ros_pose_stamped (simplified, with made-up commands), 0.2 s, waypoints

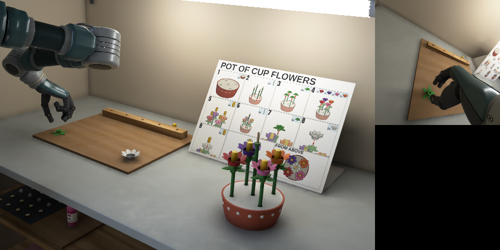R 480 -122 63, 0 0 -100, 73 -68 0, 26, tips 16 27 125, 24 67 126, 6 68 125, -10 40 66, -21 40 60. Base. Camera -699 -898 543, 90 26 -34, 29 -96 3
pose: {position: {x: 0.4798, y: -0.1217, z: 0.0631}, orientation: {x: 0.917, y: 0.398, z: 0.000, w: 0.002}}
gripper: {position: 0.0256}
thumb: {thumb_x: 0.0155, thumb_y: 0.0266, thumb_z: 0.1245}
index: {index_x: 0.0241, index_y: 0.0668, index_z: 0.1259}
middle: {middle_x: 0.0059, middle_y: 0.0675, middle_z: 0.1251}
ring: {ring_x: -0.0099, ring_y: 0.0399, ring_z: 0.0659}
little: {little_x: -0.0211, little_y: 0.0395, little_z: 0.0596}
base: {forward: 0.0000, left: 0.0000, turn_left: 0.000}

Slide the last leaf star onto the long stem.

pose: {position: {x: 0.4795, y: -0.1217, z: 0.0473}, orientation: {x: 0.917, y: 0.398, z: 0.000, w: 0.001}}
thumb: {thumb_x: 0.0155, thumb_y: 0.0261, thumb_z: 0.1245}
index: {index_x: 0.0240, index_y: 0.0678, index_z: 0.1259}
middle: {middle_x: 0.0058, middle_y: 0.0667, middle_z: 0.1251}
ring: {ring_x: -0.0099, ring_y: 0.0398, ring_z: 0.0658}
little: {little_x: -0.0218, little_y: 0.0396, little_z: 0.0592}
base: {forward: -0.0003, left: -0.0007, turn_left: 0.000}
